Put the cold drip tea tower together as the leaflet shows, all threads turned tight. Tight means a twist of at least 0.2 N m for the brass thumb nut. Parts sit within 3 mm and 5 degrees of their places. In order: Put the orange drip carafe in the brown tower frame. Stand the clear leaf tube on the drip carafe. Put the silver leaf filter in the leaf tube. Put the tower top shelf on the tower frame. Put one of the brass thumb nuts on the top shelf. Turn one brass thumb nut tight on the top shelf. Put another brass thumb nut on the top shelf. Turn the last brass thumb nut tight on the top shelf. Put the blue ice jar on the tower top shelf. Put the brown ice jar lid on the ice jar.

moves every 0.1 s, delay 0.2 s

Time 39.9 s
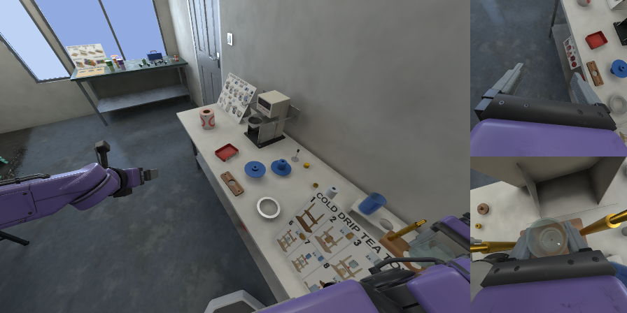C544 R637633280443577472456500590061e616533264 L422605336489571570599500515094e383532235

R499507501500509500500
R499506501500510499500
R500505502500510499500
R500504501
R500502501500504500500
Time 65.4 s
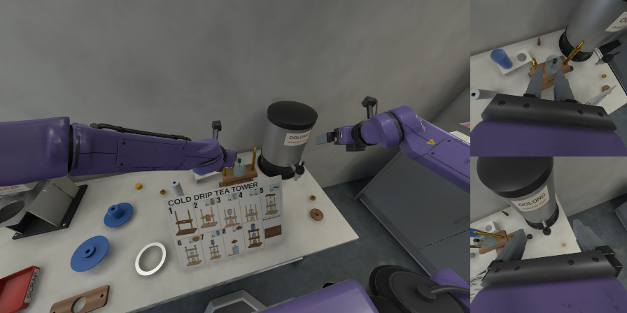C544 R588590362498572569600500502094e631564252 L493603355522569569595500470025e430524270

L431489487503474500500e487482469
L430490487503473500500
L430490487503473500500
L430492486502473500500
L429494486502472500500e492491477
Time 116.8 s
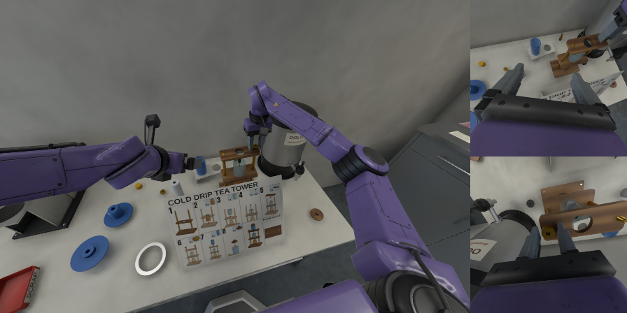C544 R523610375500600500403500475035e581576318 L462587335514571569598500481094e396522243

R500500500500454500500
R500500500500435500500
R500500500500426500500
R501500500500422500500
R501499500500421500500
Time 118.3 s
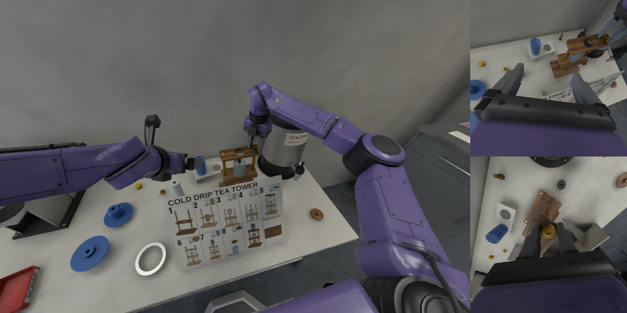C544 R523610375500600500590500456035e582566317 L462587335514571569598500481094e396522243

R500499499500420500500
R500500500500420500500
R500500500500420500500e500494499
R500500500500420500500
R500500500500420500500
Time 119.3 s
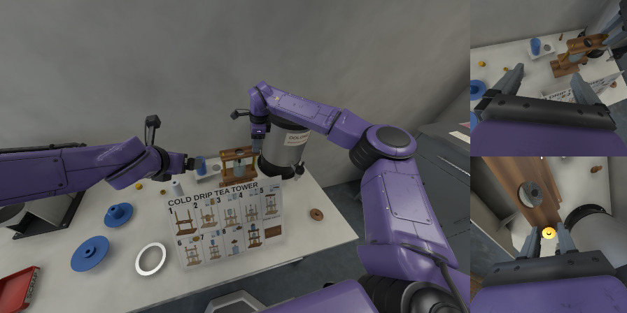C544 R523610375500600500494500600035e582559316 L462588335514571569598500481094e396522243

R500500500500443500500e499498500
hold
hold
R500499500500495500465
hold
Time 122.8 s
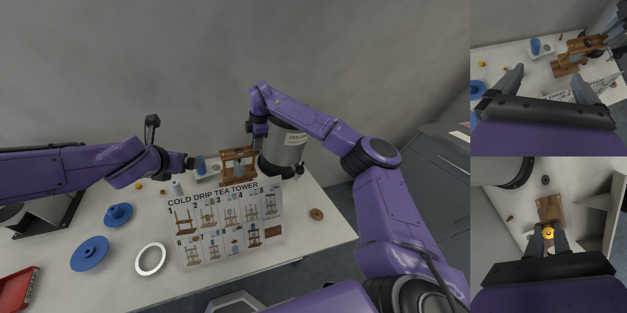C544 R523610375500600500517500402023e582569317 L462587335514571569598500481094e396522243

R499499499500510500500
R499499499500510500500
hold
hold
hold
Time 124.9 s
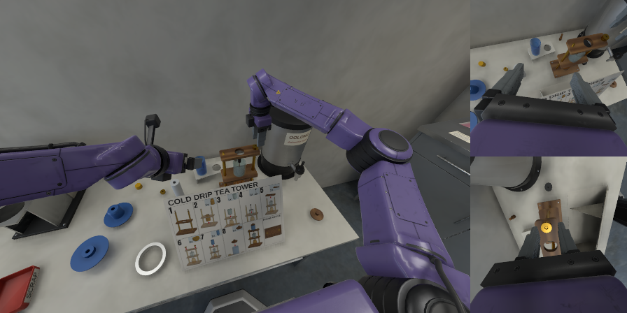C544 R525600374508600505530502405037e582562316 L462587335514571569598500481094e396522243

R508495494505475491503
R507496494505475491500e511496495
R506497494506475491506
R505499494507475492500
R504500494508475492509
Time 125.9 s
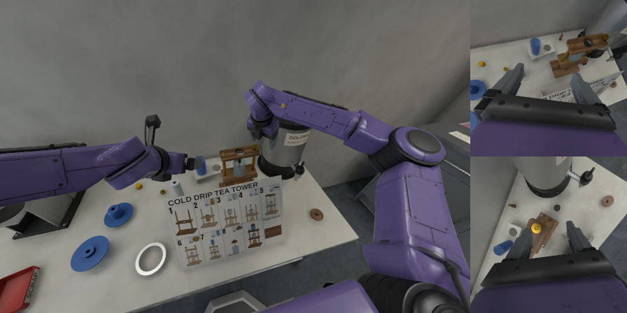C544 R529599369518593531582503444068e591559312 L462588335514571569598500481094e396522243

R499504493510475495510
R498504493510475495500
R498504493510475496506
R498504493510475497500
R497503493510475497500
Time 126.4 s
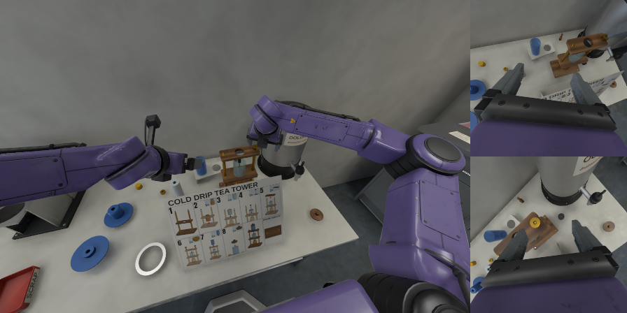C544 R529600367512587548596502473094e599560308 L462588335514571569598500481094e396522243

R497502493510475498500
R496501493510475499500
R495501493510475501500
R495501493510476501500
R497500495508482501500
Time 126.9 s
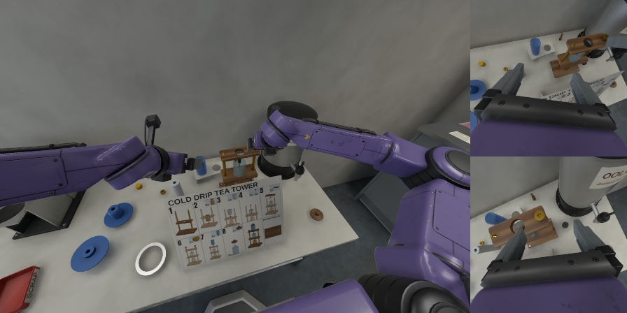C544 R528601364496580560600500506094e607564302 L462588335514571569598500481094e396522243

R498500497
hold
hold
hold
hold
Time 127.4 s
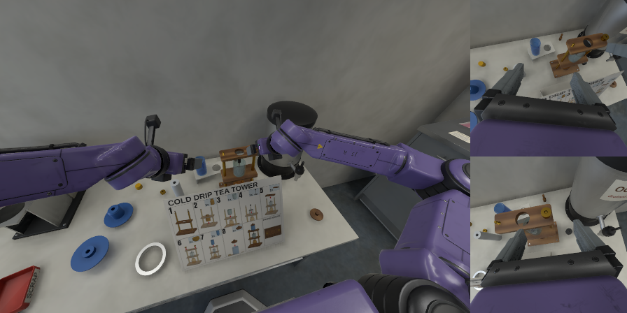C544 R527601363484574565597500525094e613568297 L462588335514571569598500481094e396522243

B500500499
B500500492
B500500479
R501500500 B500500463
R503500500 L502500500 B500500448
B500500437
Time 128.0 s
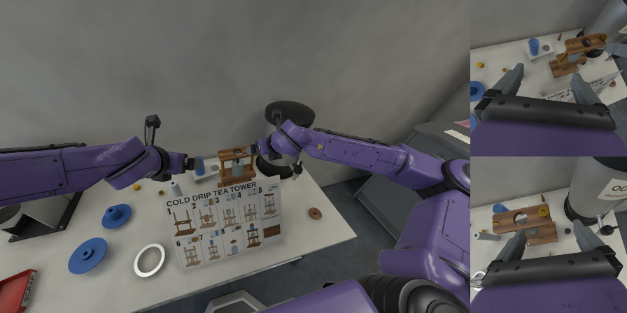C544 R527601363484574565597500525094e614568297 L463588335514571569598500481094e397522243

L503500500 B500500429
R501500499 B500500424
B500500422
L500499500 B500500424
B500500430
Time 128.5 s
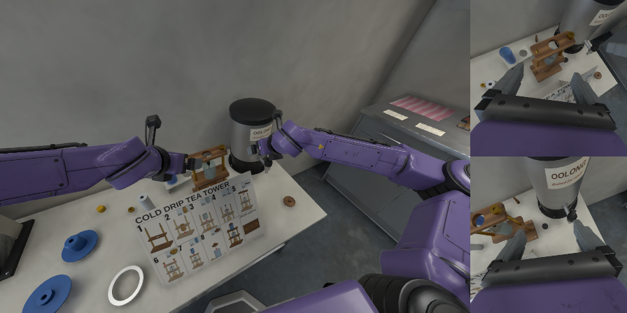C544 R527601363484574565597500525094e614568296 L463588335514571569598500481094e396522243

B500500438
B500500450
B500500463
R498499500 L498500499 B500500479
hold
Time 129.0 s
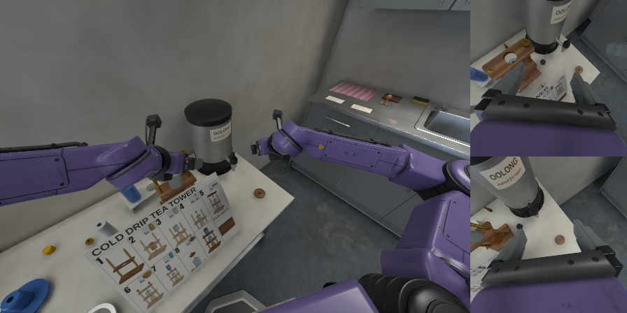C544 R527601363483574565597500525094e613568296 L463587335514571569598500481094e396522243

R497499500 L497500499
hold
R499500500
hold
hold
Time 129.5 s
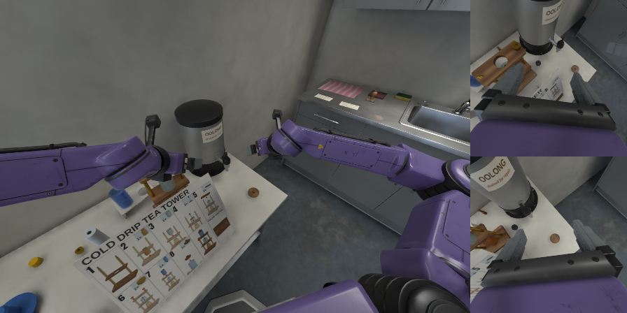C544 R527601363484574565597500525094e614568296 L463587335514571569598500481094e396522243

R500500500 L488502504498501500500
L473505509497502501500
L455509515494503501500
L442512520493504502500
L434514522491505502500
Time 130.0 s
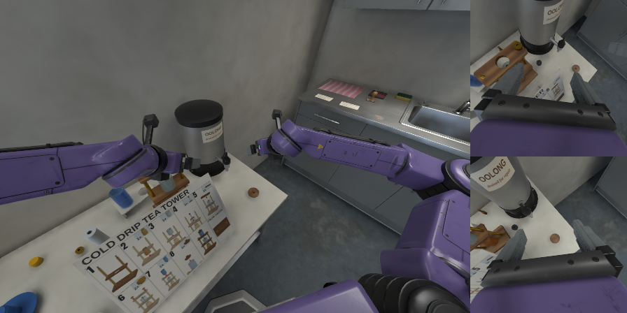C544 R527601363483574565597500525094e613568297 L460588336514572568598500480094e394523243

L430514521491505502500
L427514517491505502500
L426514512491505503500
L424514504491505503500
L424514497490505504500
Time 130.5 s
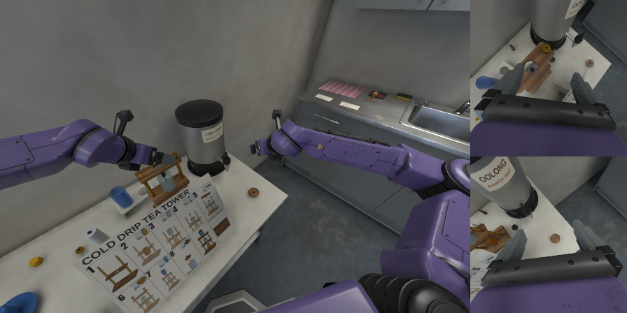C544 R527601363484574565597500525094e613568296 L437593344516579559597500474094e384533241

L424513488490505503500
L426512482490506504500
L427511476491506504500
L428510473491506504500
L429513470491505504500
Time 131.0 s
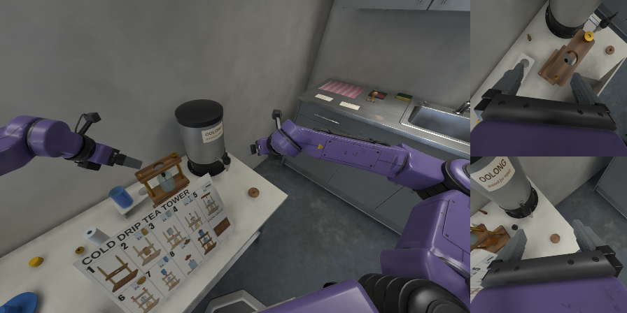C544 R527601363484574565597500525094e613568296 L408598343516586548595500468094e377543236

L430516469490505504500
L432522467490505504500
L435528466490505504500
L439535464490505505500
L444540463490506505500e495512489
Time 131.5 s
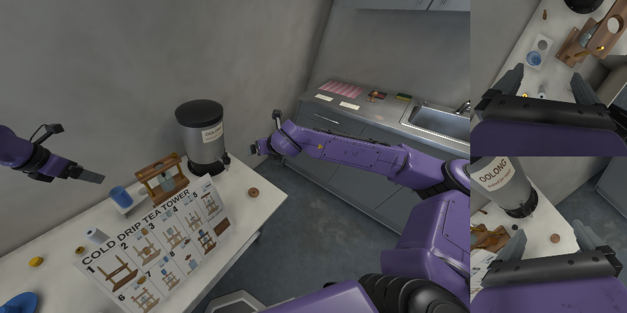C544 R527601363484574565597500525094e613568297 L381603333516592537592500461094e372549229

L450547461490506506500
L456552461490506506500
L462557461491505506500
L466560462491505505500
L469562462491505505500
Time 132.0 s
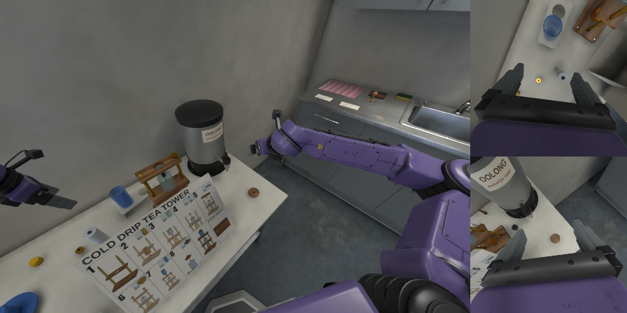C544 R527601363484574565597500525094e613568297 L360618319512596524589500454094e370555224

L471563462491505505500
L473564462492505505500
L473564462492505505500
L473563462492505505500
L473562462492505505500
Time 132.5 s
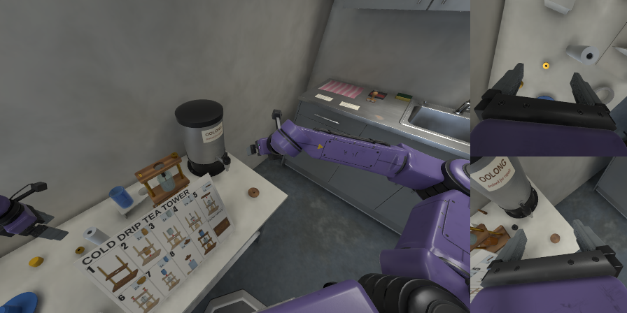C544 R527601363484574565597500525094e613568297 L348642305507599512586500448094e368562222

L476556466493505505500
L480547471494504504500
L486531481
L492517489497501502500
hold
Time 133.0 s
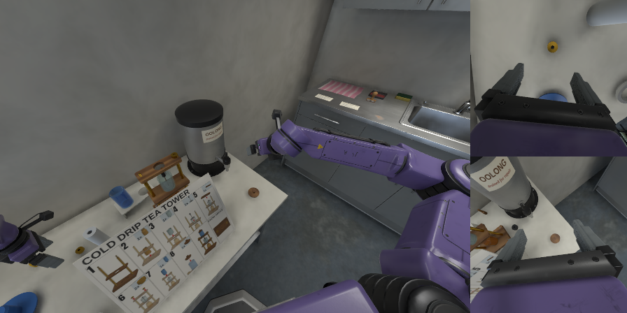C544 R527601363484574565597500525094e614568297 L338664291502600502582500443094e367567224

hold
hold
hold
L504506504500500500461
L508512509501500500460
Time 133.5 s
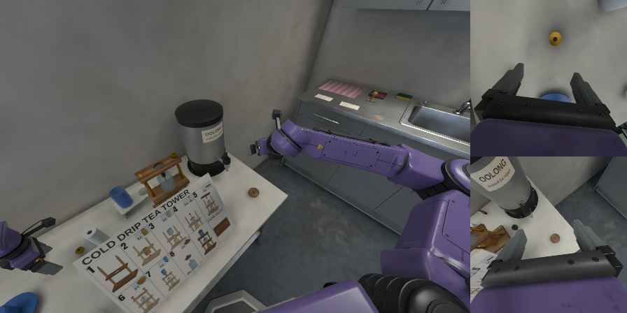C544 R527601363484574565597500525094e613568297 L336669289500600500581500442094e367568226

L514520517501500500462
L518525523
L519526524
L517524523
L514519520
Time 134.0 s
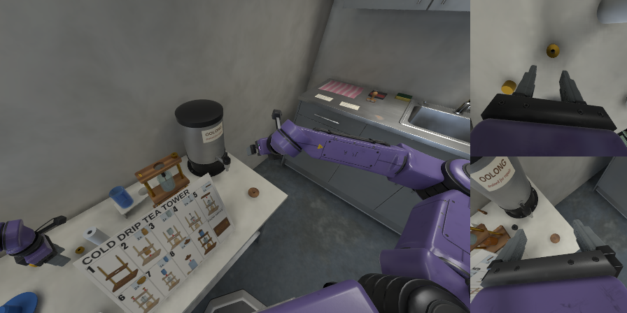C544 R527601363484574565597500525094e613568297 L340674294500600500581500442047e368569231

L512515516
L508510511
hold
hold
L500500501500500500460
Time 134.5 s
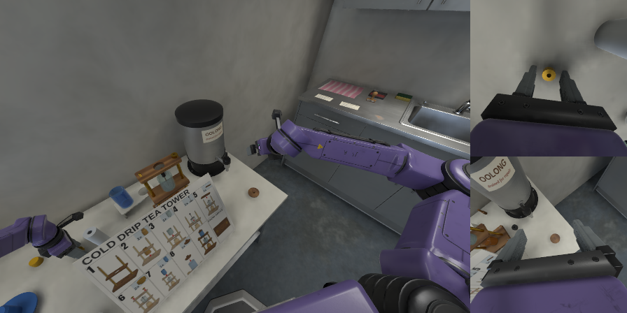C544 R527601363484574565597500525094e613568297 L345681300500600500581500442047e370572241

L500500500500500500460
L500500500500500500460
L500500500500500500490
L500500500500500500490
L500500500500500500490
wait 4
L500488500
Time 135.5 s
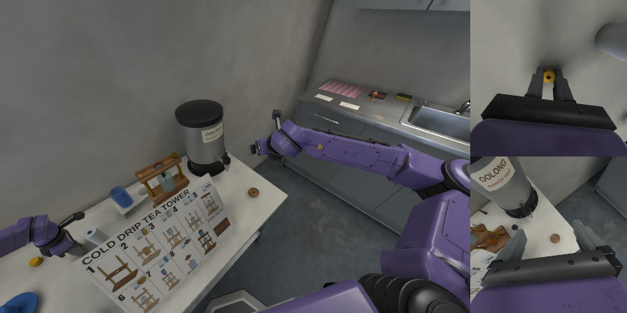C544 R527601363484574565597500525094e613568297 L345681300500600500582500442023e370572241

L501474501500498500500
L502456503500492500500
L504443505500485500500
L505434508500479500500
L506430509499475500500e502470484
L506429510499474500500
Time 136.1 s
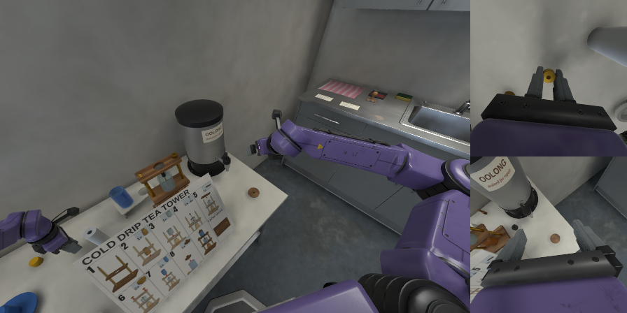C544 R527601363484574565597500525094e614568297 L345671301500600501585500447023e370567237

L507429511499473500500
L508430511499473500500
L511432512499473500500
L515435514499473499500
L520439515499473499500
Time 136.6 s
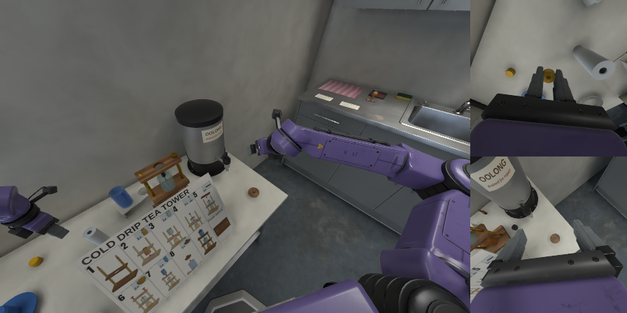C544 R527601363484574565597500525094e613568297 L348645305500600501597501477023e370556231

L525443518500473499500
L530447520500473500500
L536452522500473500500
L541456524500473500500
L547461526500474500500
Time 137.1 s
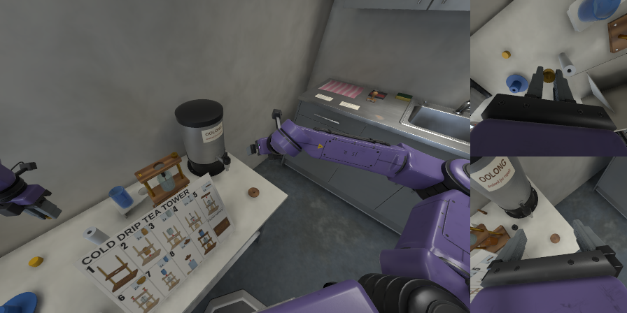C544 R527601363484574565597500525094e613568297 L355622311500600500599500513023e374547231

L552465529500474500500
L556468530500474500500
L557471531500473499500e524477528
L558474532500473499500e526480531
L558479534500473499500
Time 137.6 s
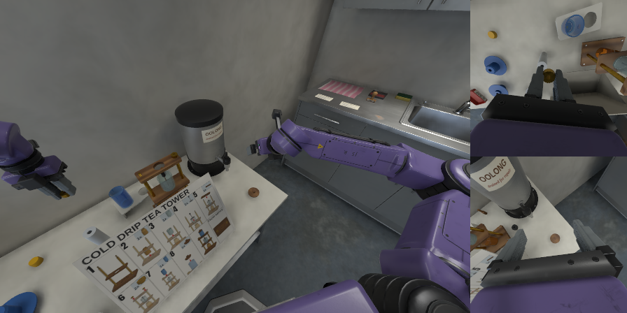C544 R527601363484574565597500525094e613568297 L372607321499600500589501546023e380538238

L557484536500474500500
L556490538500474500500
L556496540500474500500
L555502542501473499500
L554506544501473499500
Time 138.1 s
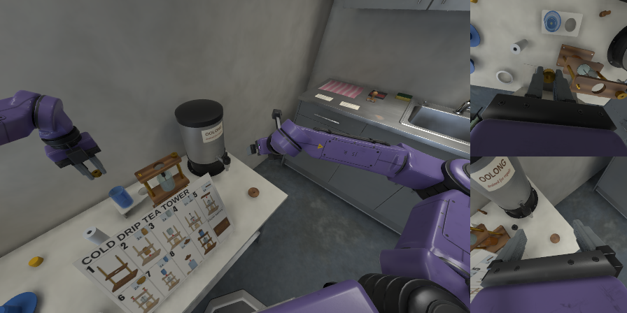C544 R527601363484574565597500525094e613568297 L394599334499600500568501574023e391532251

L553509544501474499500
L547509540501477500500
L539508533501478500500
L526505522501468500500
L514503512501456500500
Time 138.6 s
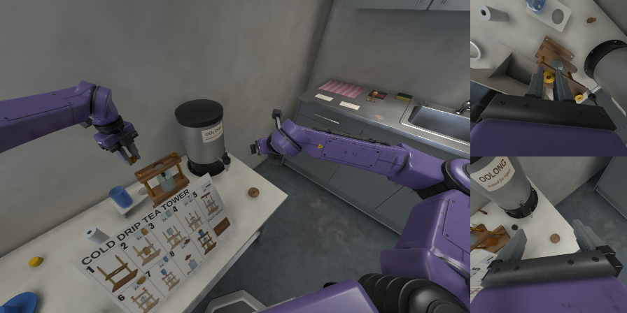C544 R527601363484574565597500525094e613568297 L414601349500600499539501592023e404534267

L505501505501445500500
L501500501500439500500e508495502
L500500500500437500500
L500499500500436500500
L500499500500436500500
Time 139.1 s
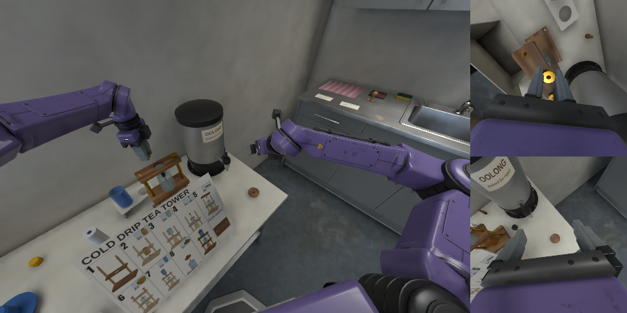C544 R527601363484574565597500525094e613568297 L421602355500600500485500599023e410536273

L499499500500435500500
L499500500500435500500
L499500500500438500500
L500500500500454500500
hold
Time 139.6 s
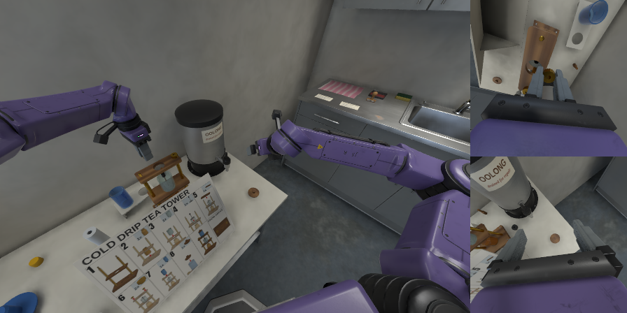C544 R527601363484574565597500525094e613568297 L421603355500600500416500554023e412534273

hold
hold
hold
hold
L498501489e496492491
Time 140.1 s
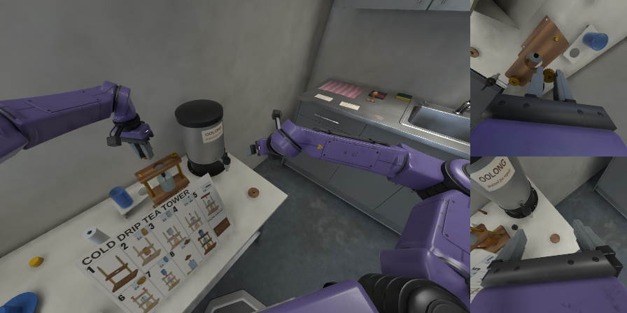C544 R527601363484574565597500525094e613568296 L421603355500600500401500517023e413534273

L495503477e489486481
L492505465e482481471
L491506459e479481467
L492507464e482485472
L495508474
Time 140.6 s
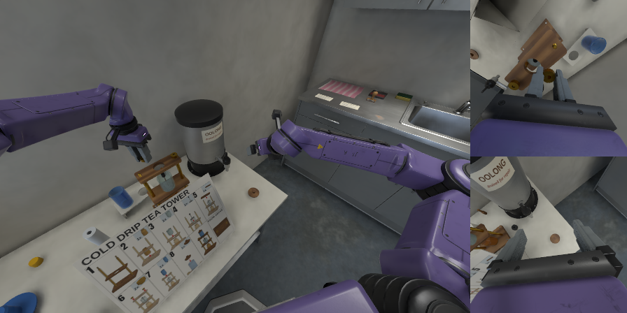C544 R527601363484574565597500525094e613568296 L420603350500600500401500517023e411530268

L497509485
L499509493
L499509497
L500509499
L500507499
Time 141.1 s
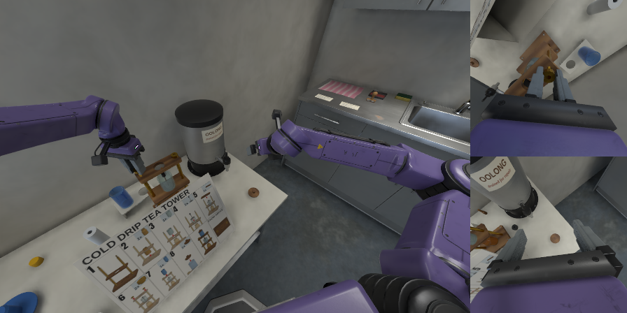C544 R527601363484574565597500525094e613568297 L417606341500600500401500517023e406527261

hold
hold
hold
hold
L500502500
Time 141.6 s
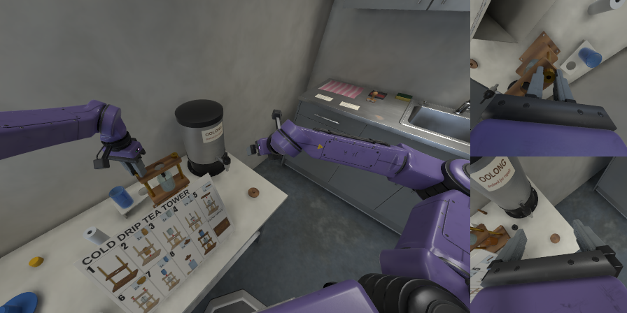C544 R527601363484574565597500525094e613568296 L417609340500600500401500517023e405527262

L500505500500503500500
L500505500500523500500
L501504500500545499500
L501502500500565500500
L501502500500575500500
L501502500500579500500
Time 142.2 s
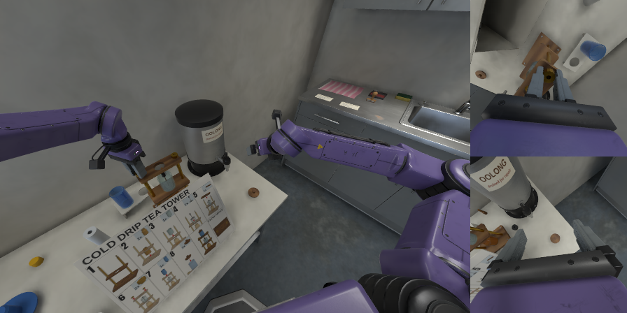C544 R527601363484574565597500525094e613568297 L417610341500600500409500541023e404528262

L501502500500580500500
L501502500500580500500e492508500
L501502500500580500500
L501502500500581500500
L502502500500581500500
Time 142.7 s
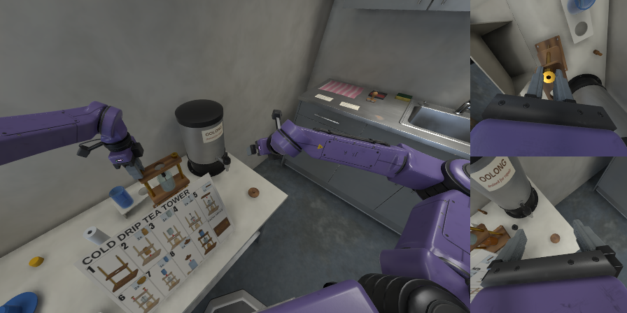C544 R527601363484574565597500525094e614568297 L417610341500600500486500599023e400532262

L502502500500581500500
L502502500500581500500
L502502499500581500500
L502502499500581500500e495505500
L501502499500580500500
